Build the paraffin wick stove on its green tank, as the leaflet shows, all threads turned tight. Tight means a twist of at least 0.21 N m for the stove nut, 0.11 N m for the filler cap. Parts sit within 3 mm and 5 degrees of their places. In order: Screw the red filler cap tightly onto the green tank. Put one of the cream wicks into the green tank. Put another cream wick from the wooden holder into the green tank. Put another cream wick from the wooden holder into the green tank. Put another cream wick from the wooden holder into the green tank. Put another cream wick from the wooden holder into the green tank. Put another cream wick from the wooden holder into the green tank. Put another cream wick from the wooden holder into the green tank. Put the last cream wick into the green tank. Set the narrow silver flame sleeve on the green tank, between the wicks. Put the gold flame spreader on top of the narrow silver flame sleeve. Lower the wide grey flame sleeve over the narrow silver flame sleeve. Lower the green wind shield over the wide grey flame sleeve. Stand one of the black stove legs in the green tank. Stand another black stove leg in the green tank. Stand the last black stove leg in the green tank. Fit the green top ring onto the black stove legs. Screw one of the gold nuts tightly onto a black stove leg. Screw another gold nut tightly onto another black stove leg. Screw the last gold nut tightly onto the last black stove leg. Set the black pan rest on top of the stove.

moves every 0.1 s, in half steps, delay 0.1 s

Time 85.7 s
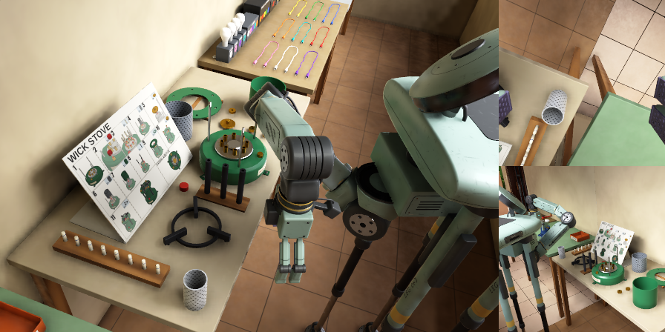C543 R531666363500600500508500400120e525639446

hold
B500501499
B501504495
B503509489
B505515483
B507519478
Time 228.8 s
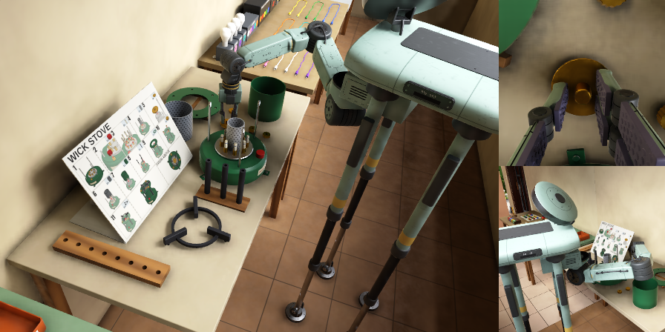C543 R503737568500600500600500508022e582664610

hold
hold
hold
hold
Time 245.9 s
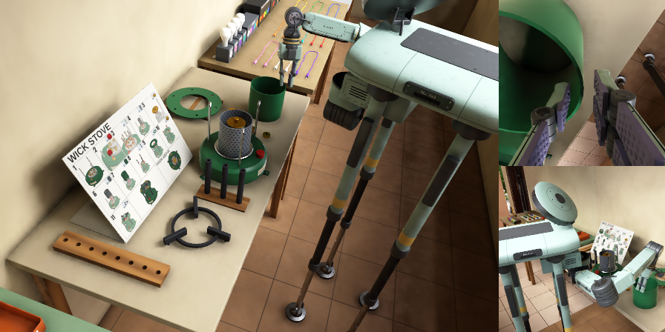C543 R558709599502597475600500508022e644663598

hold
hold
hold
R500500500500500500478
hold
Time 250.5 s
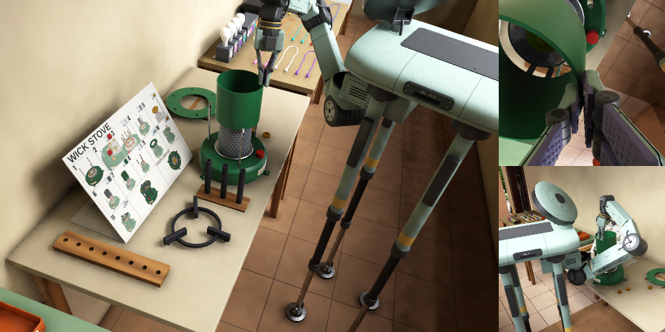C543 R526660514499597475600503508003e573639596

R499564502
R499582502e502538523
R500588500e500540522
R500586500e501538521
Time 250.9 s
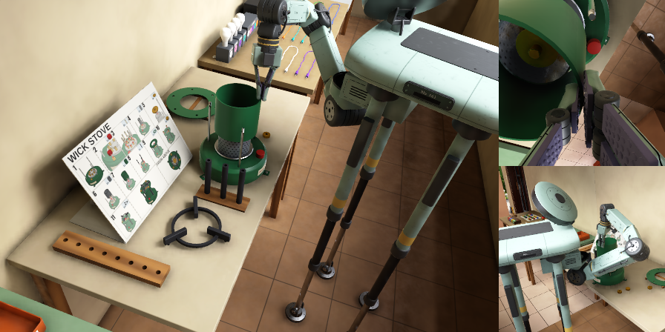C543 R526674514498597476600504508003e574644600

R500580500e503532517
R500558500
R502534501
R502514501
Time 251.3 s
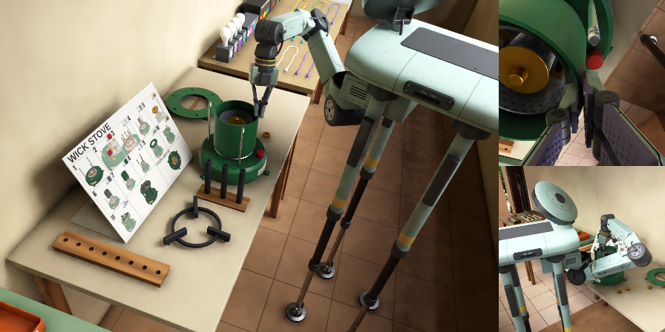C543 R526689514498597476600504508003e574651603

hold
hold
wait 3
R500500500
R500504500
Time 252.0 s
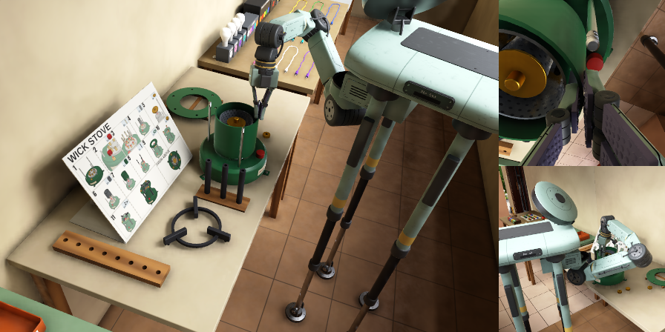C543 R526690514498597476600504508003e575652604

R500508500
R500508500
R500508500
R500508500
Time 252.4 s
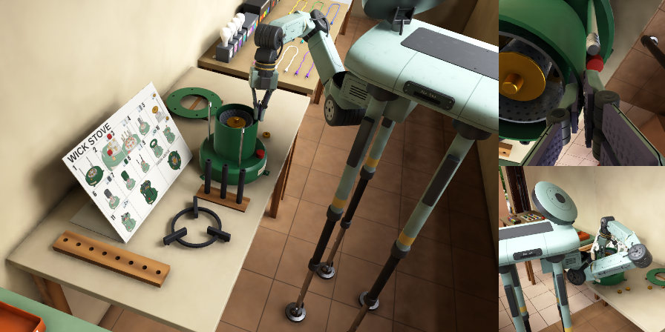C543 R526692514498597476600504508003e575652604

R500508500
R500508500
hold
hold
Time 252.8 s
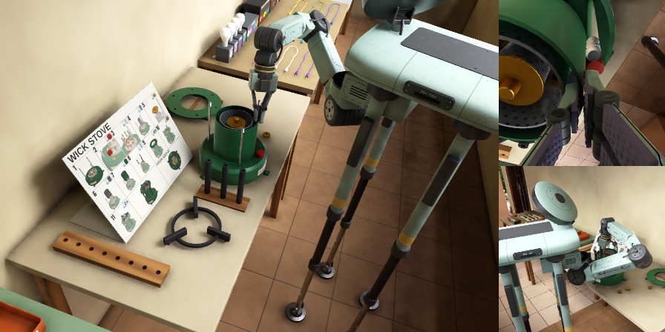C543 R526694514498597476600504508003e575653604

hold
hold
hold
R502498501
R502500501500500500510
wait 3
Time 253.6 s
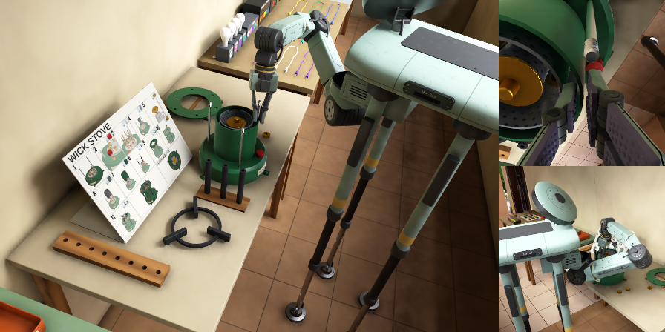C543 R526694514498597476600504508012e575653604

R500500500
R500500500500500500493
hold
hold
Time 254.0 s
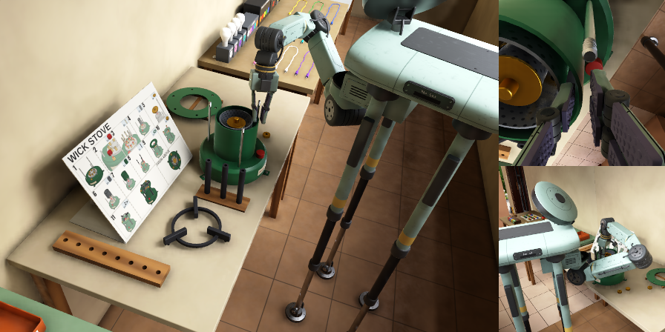C543 R527694515498597476600504508014e575653604

hold
hold
R500484500
R496468498500498500524
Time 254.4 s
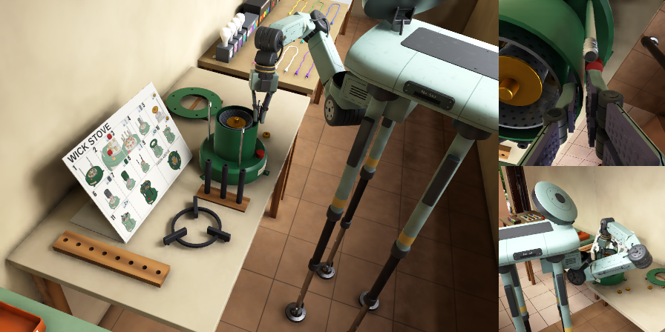C543 R527694514498597476600504508008e575653604

R485452490502484501500
R469448481504468500500e438486473
R456466472506456501500e416492462
R448488469508448502500e408500456
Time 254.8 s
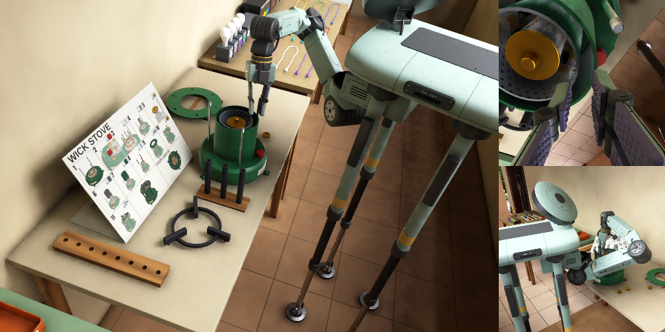C543 R522684512502597477597504523023e569650601

R449500467508444502500
R451500463507442503500
R452502462506444505500
R454502458506444505500
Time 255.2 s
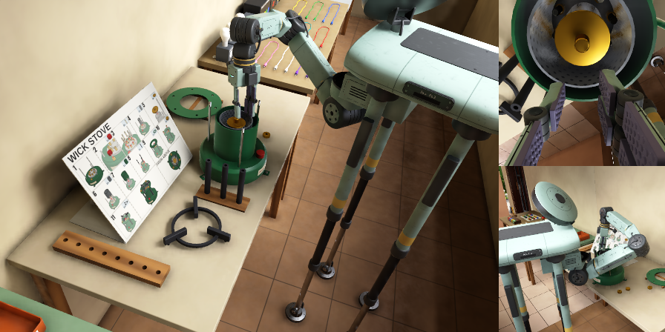C543 R512683505508598485580503559032e551650591

R456502457506444505500
R457502455506442507500
R460502454506444507500e439514442
R461504452506444507500
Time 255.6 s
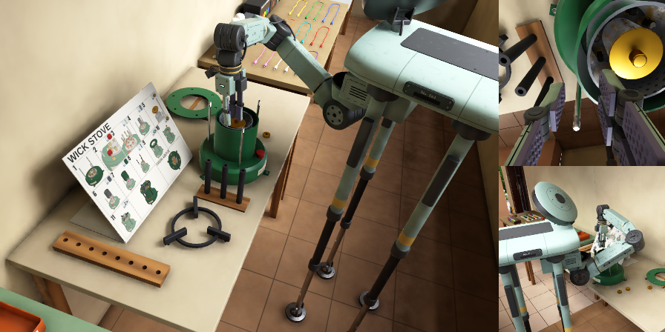C543 R503684496509599492550502586032e537651579

R461510451503444508500
R464516450503444508500
R468528447503442508500
R471538444500444509500
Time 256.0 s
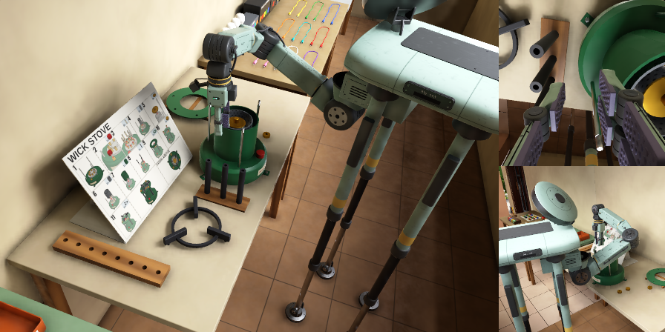C543 R495686486506600499512501599032e526654567

R473546445500446509500
R474546448498448508500e480504462
R480536457499460506500e489498472
R489522472499474506500e494498484
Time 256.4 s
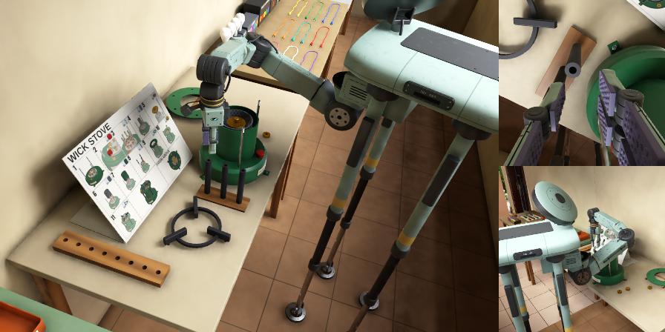C543 R490695475502600500475500597032e519657557

R495512487498488504500
hold
hold
R500498500500500500500
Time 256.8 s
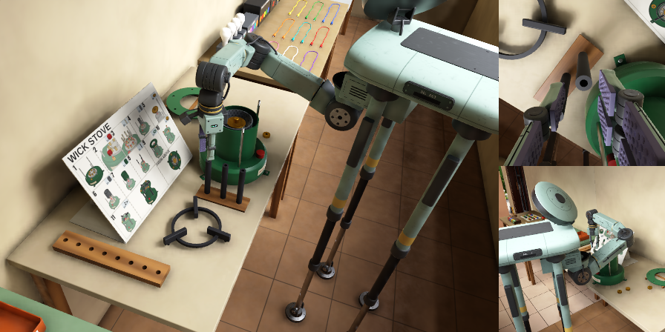C543 R489698472500600500467500594032e518657555

hold
R500502500
R501512503
R503526504
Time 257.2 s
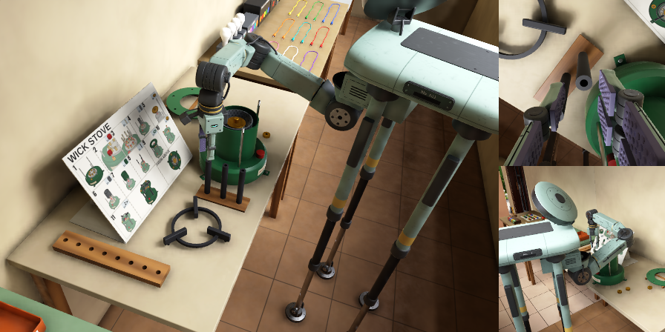C543 R489698472500600500467500594032e518657555

R503544504
R502558501
R500566500
R500568500
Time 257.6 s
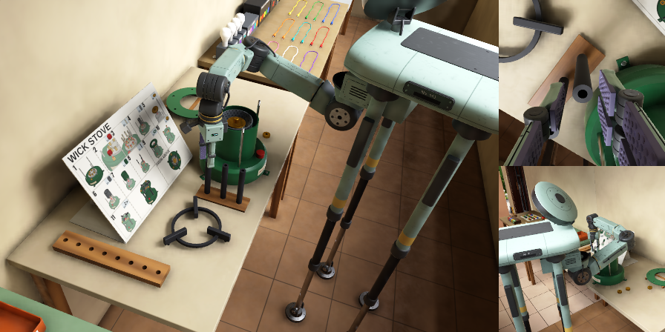C543 R489707472500600500467500594032e518661556

R500566500
R500562500
R500544500
R500526500
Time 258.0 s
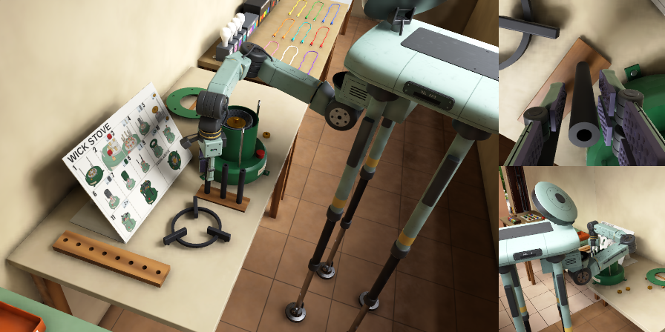C543 R489721473500600500467500594032e517668558

R500510500
hold
hold
R500500500500500500468
hold
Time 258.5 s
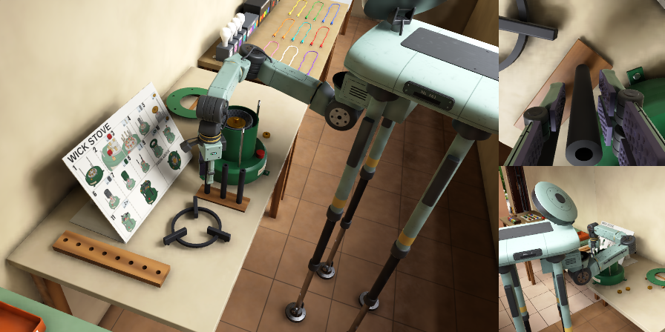C543 R489723473500600500467500594032e517669558

hold
hold
hold
hold
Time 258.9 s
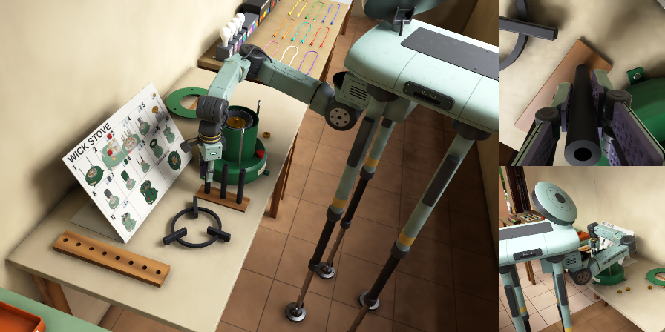C543 R489723472500600500467500594017e517669558

hold
hold
hold
hold
R500486500
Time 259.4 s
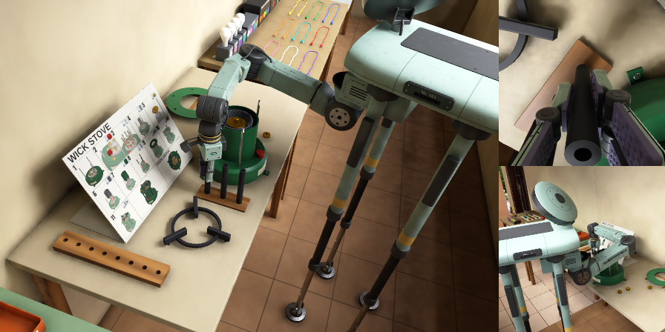C543 R489723472500600500467500594016e517669558

R500472500
R502458501
R503450504
R507426512500498500500
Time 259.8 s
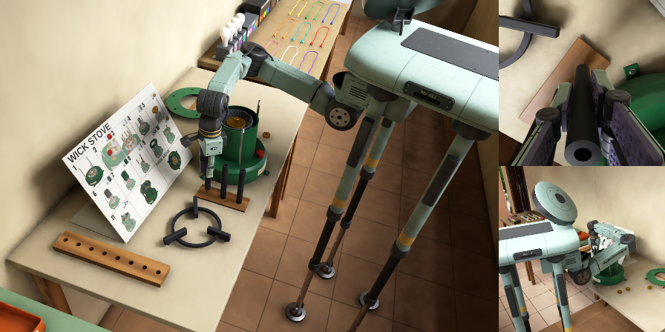C543 R489717473500600500467500594016e517666558

R516408523e516464512
R524396534500498500500
R528396538501498498500
R531392541501498498500
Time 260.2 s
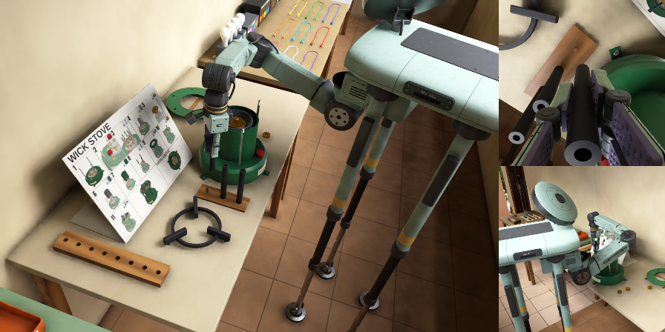C543 R493698478499600500466500594016e520659561

R530392543501496498500
R530396543
R534398549e533462520
R546422562500496500500
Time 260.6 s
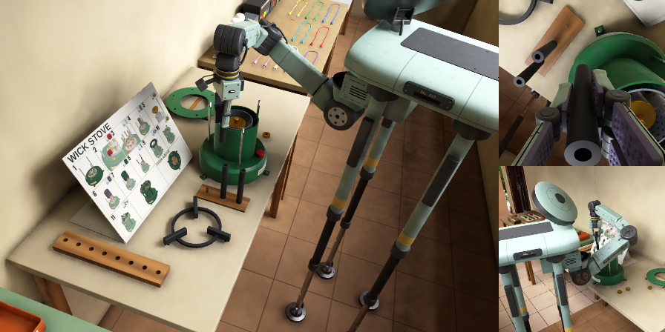C543 R499676487500600500464500593016e527649565

R557444580500494500500
R563466590501494498500
R566474594501494498500e567498574
R567480596501494498500e586490576
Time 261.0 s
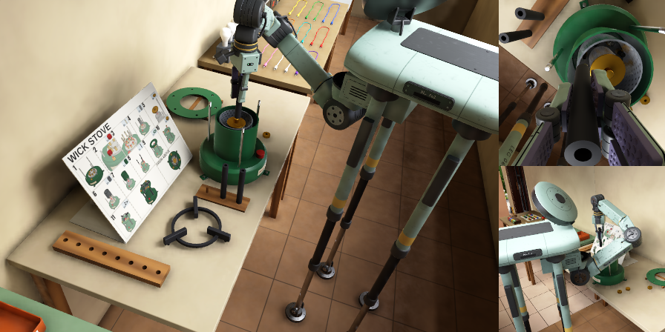C543 R511665503499600499460500592016e537646576

R567480596501494498500e602482573
R566486594501494498500e610486568
R563494586501494498500e607494560
R549508565e583504544
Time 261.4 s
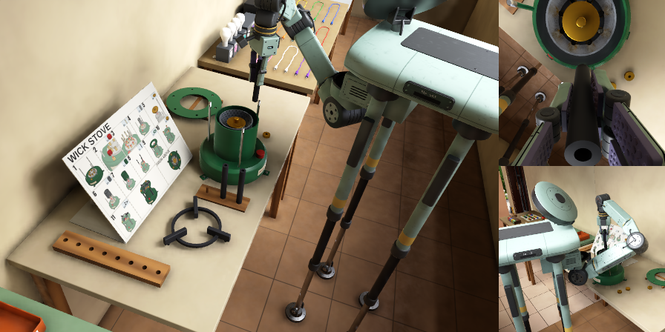C543 R524661522499600499456500590016e556644592

R528520540501496498500e556506527
R509520518e528502511
hold
hold
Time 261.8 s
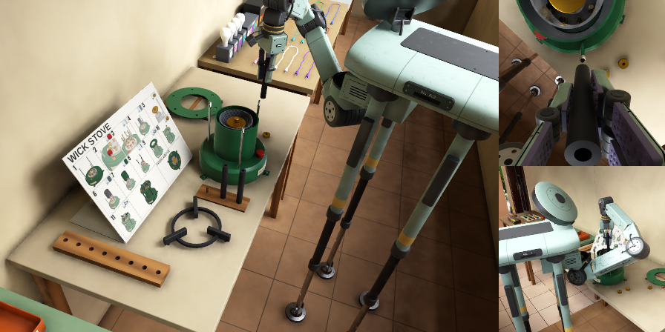C543 R530664529500600500454500589016e569645598

hold
R491500496
R485502490
R485506490
R491510496502500501500
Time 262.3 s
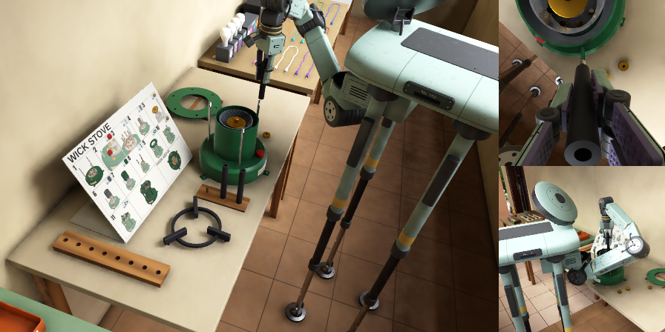C543 R528664528500600500454500589016e568645598

hold
hold
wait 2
R501502498
R501504498
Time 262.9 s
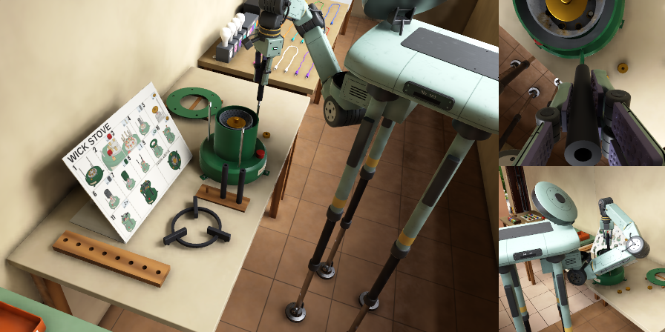C543 R527666528500600500454500589016e568645598

R501506498
R500508500
R500510500
R500510500
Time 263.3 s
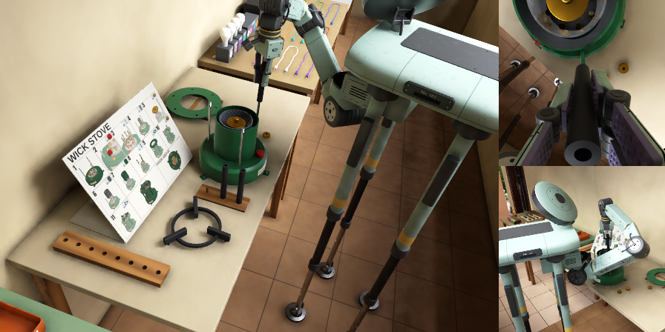C543 R527667527500600501454499589016e568645598

R500510500
R500510500
R500510500
R500510500
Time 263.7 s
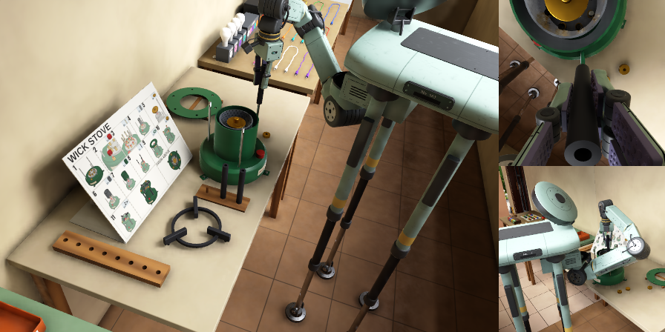C543 R527669527500600500454499589016e568646598

R500510500
R500510500
hold
hold
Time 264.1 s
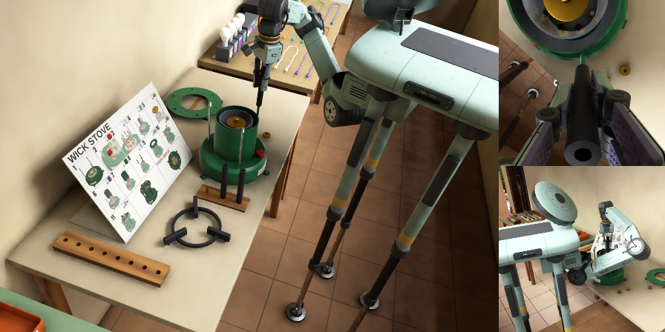C543 R527671528500600500454499589016e568647599

R500514500498500499500
R500528500
R500556500
R499584502
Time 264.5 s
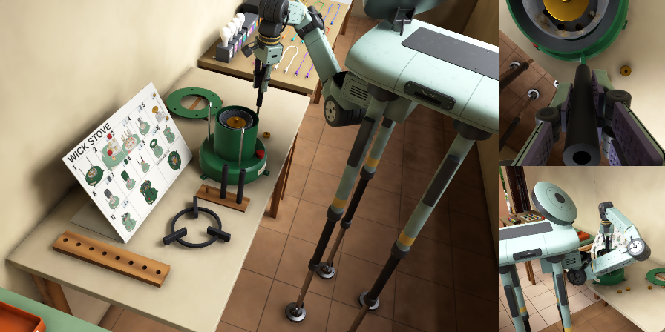C543 R527673528500600500455500589016e568648599

R500588500
R501594498e521520517
R501594498e524512514
R501590498
